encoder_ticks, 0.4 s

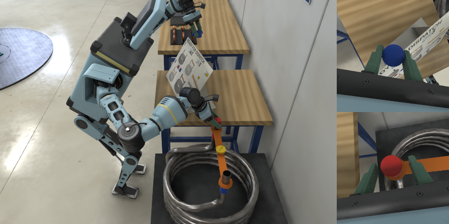R joints 110 56 -68 111 -117 73 39, 614 -256 148, 62 16 -77, 26 -97 1, 59. L joints 152 64 -78 115 -74 95 31, 459 275 340, 43 -20 -88, -44 -90 0, 37. Torso joints 339. Base. Camera 598 -1258 1027, -16 75 -64, 98 19 -2
3295,2681,1277,3308,717,2875,2494,59,3779,2771,1165,3361,1208,3123,2402,37,339,0,0,2048

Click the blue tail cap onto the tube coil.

3339,2738,1324,3373,790,2944,2500,59,3779,2771,1165,3361,1208,3123,2403,27,339,0,0,2048
